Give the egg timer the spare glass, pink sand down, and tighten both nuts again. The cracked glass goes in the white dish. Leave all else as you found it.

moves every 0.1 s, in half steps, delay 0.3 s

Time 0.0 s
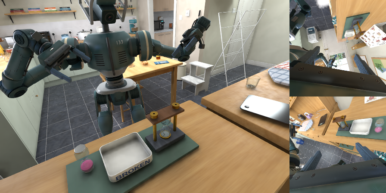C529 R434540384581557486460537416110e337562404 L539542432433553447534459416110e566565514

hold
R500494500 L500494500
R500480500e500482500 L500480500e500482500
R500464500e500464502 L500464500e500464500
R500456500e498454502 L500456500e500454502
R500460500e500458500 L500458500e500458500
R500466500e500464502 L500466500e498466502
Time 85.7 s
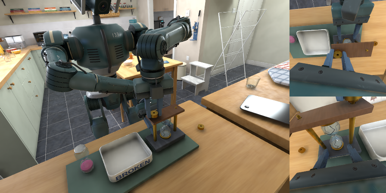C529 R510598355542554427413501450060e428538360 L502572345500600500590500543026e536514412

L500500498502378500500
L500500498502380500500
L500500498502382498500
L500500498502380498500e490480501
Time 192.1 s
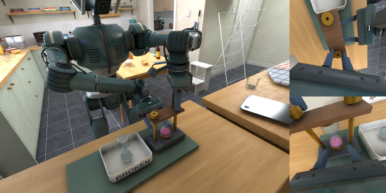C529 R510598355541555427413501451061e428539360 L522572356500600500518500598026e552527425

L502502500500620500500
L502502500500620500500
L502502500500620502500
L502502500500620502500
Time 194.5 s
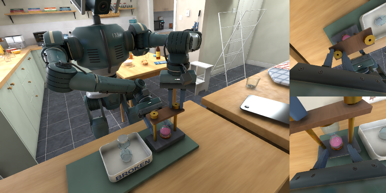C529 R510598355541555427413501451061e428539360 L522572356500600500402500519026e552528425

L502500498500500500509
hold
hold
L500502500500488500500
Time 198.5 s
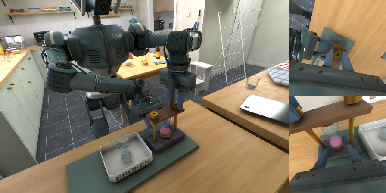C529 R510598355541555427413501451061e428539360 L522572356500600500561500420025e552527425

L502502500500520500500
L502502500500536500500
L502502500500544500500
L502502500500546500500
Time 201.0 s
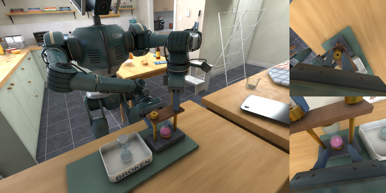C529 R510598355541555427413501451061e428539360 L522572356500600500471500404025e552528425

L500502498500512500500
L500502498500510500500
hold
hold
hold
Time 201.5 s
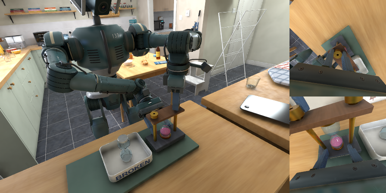C529 R510598355541555427413501451061e428539360 L522572356500600500467500406025e552528425

hold
L500502498500502500521
hold
hold
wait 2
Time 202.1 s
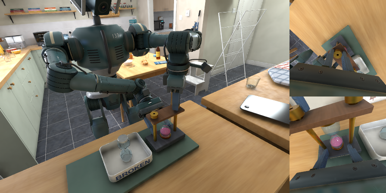C529 R510598355541555427413501451061e428539360 L522572356500600499466500406032e552528425

hold
R498508502 L502492500
R495496506 L502476500
R488482517 L502460498496488500500
R478466536 L500450500490466499500
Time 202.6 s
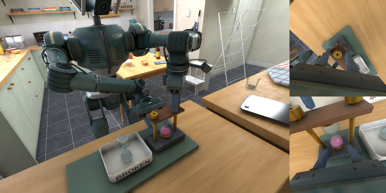C529 R510598355541555427413501451061e428539360 L522572356500600500465500406046e552527425

R457458546506498503514 L505444511484444498519
R432452537513492509500 L511444527478428498500
R412448517521488516531e417444462 L514452544474418501537e521486528
R404448498528486519500e391438461 L513464554471418505500e543490571
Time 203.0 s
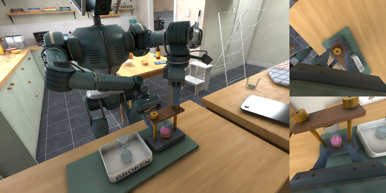C529 R507594359541556428413501451061e427537359 L522565356501600496476496403046e553524426

R406452491530484519525 L517472556471424509534
R421460490524484516500 L513478550475436510500
R438472492519488514512 L509486535483452508523
R457480492515492510500 L508490523487468507500
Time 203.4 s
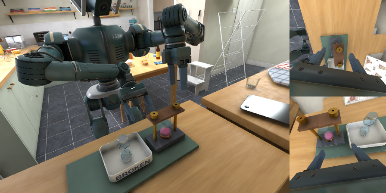C529 R487582363539572443418500443094e404524350 L525554366508597477538476411083e562520441

R476488496508496505500 L505494513493482505500
L503498506498492502500
hold
hold
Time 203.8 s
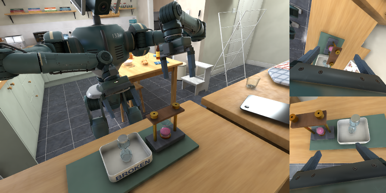C529 R476577362537581455423500437110e392521349 L527551373511594468564469429110e565521447

hold
hold
hold
hold
L498500502
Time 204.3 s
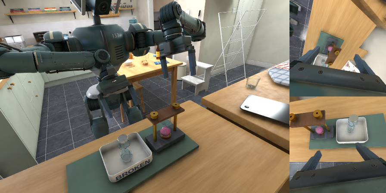C529 R475576362537582456423500436110e390520349 L527551374511594468566469432110e565521448

hold
hold
hold
hold
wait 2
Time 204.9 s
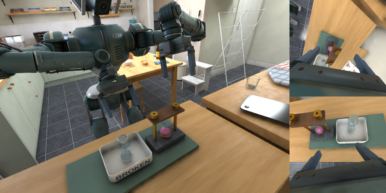C529 R475576362537582456423500436110e390520349 L527551374511594468566469432110e565521448

hold
hold
hold
hold
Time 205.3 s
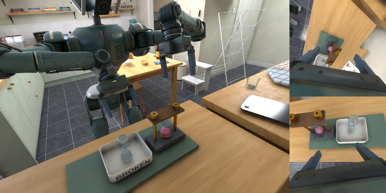C529 R475576362537582456423500436110e390520349 L527551374511594468566469432110e565521448

hold
hold
hold
hold
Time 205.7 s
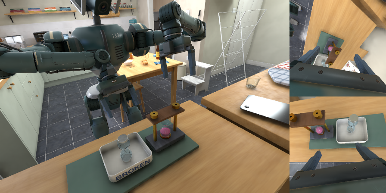C529 R475576362537582456423500436110e390520349 L527551374511594468566469432110e565521448

done
